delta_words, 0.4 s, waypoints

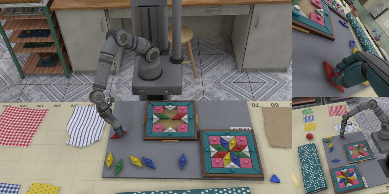R -224 1234 986, 0 100 0, 68 0 -73, 7, tips 13 28 105, 21 48 106, 5 49 105. Base. Camera 1270, -5 71 70, 100 7 0

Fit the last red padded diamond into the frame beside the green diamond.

R right 18 up 32 away 5 tipaway 0 close 7t500506499i499496499m500499500 B500500500
